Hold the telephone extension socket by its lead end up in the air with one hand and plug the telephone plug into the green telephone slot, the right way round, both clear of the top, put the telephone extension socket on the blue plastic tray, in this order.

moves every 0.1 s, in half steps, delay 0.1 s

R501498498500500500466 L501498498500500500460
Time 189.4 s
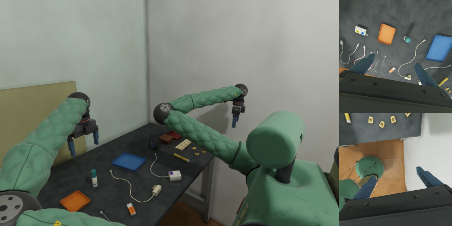C519 R607610518500600500547500588110e496576469 L406606427500600500546500589110e430571304

R494492505503500502500 L501496498500500500460
R481482515509500505500 L503496500500500500460
R465468529517500508500 L504496498500500500460
R448456541524500511500 L502498497500500500472
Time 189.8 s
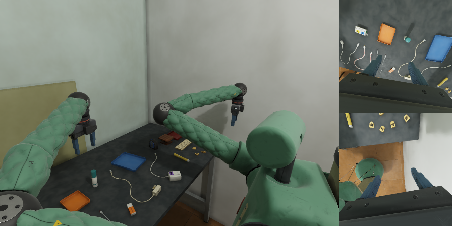C519 R604608520498600504547497588076e495575467 L406606427500600500546500589070e430571304

R437446550529498515500
R430440555532498517500
R426438559535500517500
R426438559535500517500
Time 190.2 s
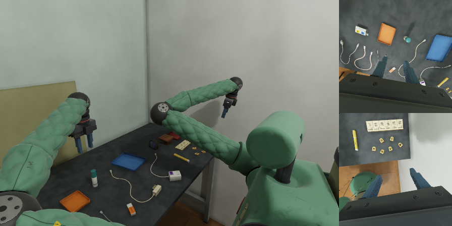C519 R591598530489597522547485587076e493572458 L406606427500600500546500589044e430571304

R426436559535500520500
R426434559535498520500
R428434558535498517500
R428434558535500517500
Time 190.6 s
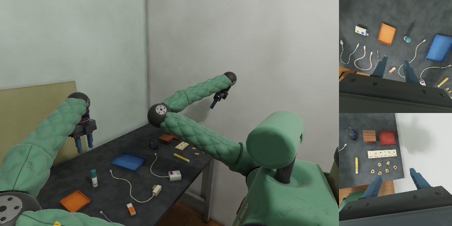C519 R573583544476584548550468581076e491571449 L406606427500600500546500589044e430571304

R426434559537500518500
R426434559537500518500
R430434557534500518500e479550494
R429432559534498518500e475588529
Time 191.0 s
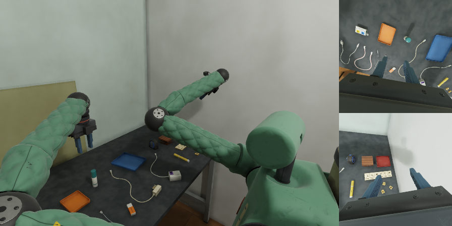C519 R559571555468569565554456572076e488573443 L406606427500600500546500589044e430571304

R429434556535498517500e475604539
R427436552534496518500e479612544
R427434532531492519500e487600540
R426436514527486518500e489570517
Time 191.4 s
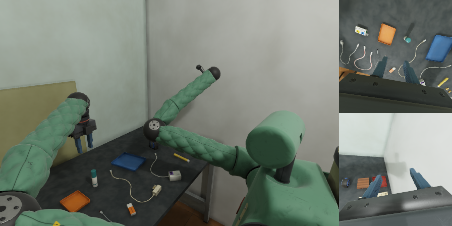C519 R540556567458544579559447561076e484590450 L406606427500600500546500589044e430571304

R420434489523480520500e490554503
R418436465518472519500e489526479
R418438452515468517500e490504464
R417440447513468515500e493514477
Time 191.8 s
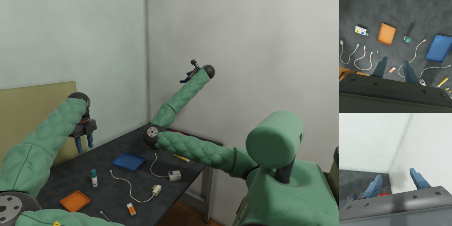C519 R522542564441526576556445562076e483599452 L406606427500600500546500589044e430571304

R416440445512468517500e493520482
R416442448511466516500e493528492
R417438447512466517500e494534501
R422442447512468517500e498546516
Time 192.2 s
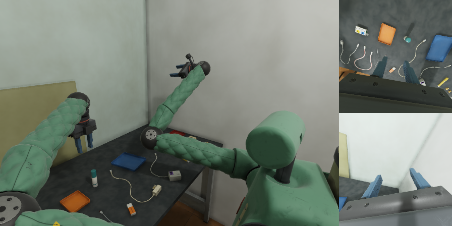C519 R504529552422512561546446570076e482599447 L406606427500600500546500589044e430571304

R422440445512466514500e500556530
R422444445512466514500e504558538
R423450443511468509500e505562542 L506498502500502500500
R419460438512470501500e511564551 L509500502502504501500
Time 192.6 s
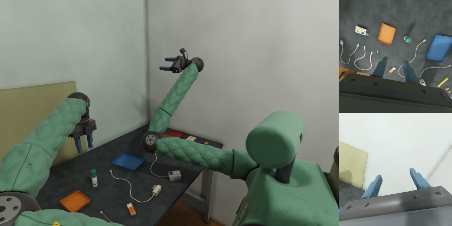C519 R486517540409499542535444575076e482608453 L406606427500600500547500588044e430571304

R420470436510472493500e510554543 L512502501502504501500
R418480432511474486500e511542539 L513502500500506500500
R421488432511478479500 L514504501500506500500
R418490429511478476500 L516506499502508501500
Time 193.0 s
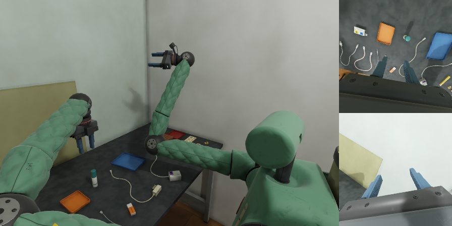C519 R468512525403505524516436575076e484616462 L408607427500600500550500587044e430571303

R419488428511478476500e502500504 L516506499502508501500
R419490428511478476500e507500518 L516506499502508501500
R420494433511478476500e502494504 L516506502502508501500
R422492435511480476500e502486504 L516504502503508500500
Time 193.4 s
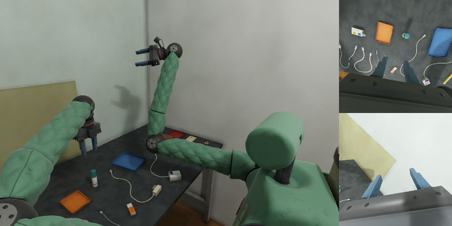C519 R449511510403522510491430570076e485614463 L410609427499600502555499584044e429573302

R430498433510482475500e509496522 L517508501501508498500
R444512439508488476500e526514568 L520508500502510501500
R467536452503496480500e543544604 L526512502502512501500
R487560465502504481500e555556618 L529512505502514501500
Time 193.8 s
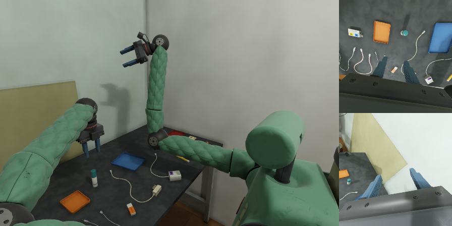C519 R435512495408539502471428563076e487612469 L414612427499600503561498579044e429574301

R503580470499510482500e567568622 L530516503503518500500
R517594468498514483500e577566623 L533516500504518501500e493520502
R522604469495518484500e583562615 L535522497504520501500
R523604470496520482500e588542608 L537518501504520501500
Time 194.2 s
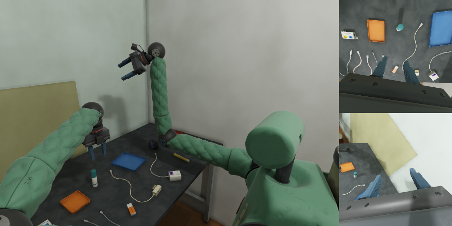C519 R435531488414551510468433567076e500623494 L420616427499600506570497571044e428576299

R524602468498518483500e583532592 L536520500503520502500
R523606470496518482500e584522585 L536522500503520502500
R524604468496518482500e579506574 L534516501503520500500
R526604470496520482500e576502566 L536520500503518500500
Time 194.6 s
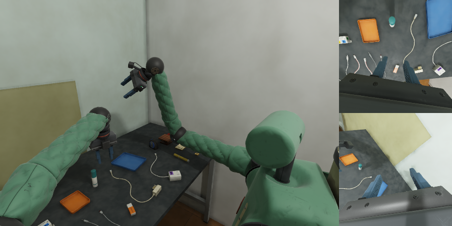C519 R439553481424561521471438573076e518627515 L427621427499600508580496559044e427579297

R524604468496520482500e570490557 L536520500504520501500
R523600467496518482500e562484548 L534518498504520501500e494518505
R522594469498518483500e552480537 L533516500503518500500e492522507
R522590471497518485500e541484529 L530518500503518500500
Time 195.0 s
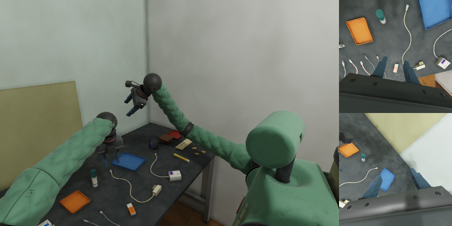C519 R444576475436570531474443578076e533624527 L435626427500599511588495547044e426581296

R518574476497514488500e529484518 L526514500502514501500
R515556481499510489500e520490513 L521510499502510501500
R510532487498506493500e509494505 L516506499502506501500
R505508494
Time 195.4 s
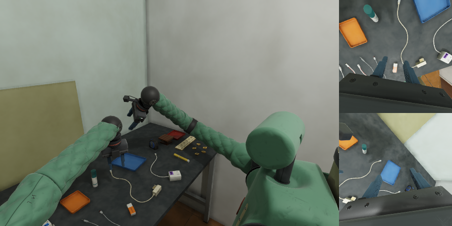C519 R447591470446576536477445581076e540619532 L439629428500599512592495538044e426584296

R504500498
hold
hold
hold
R502496497
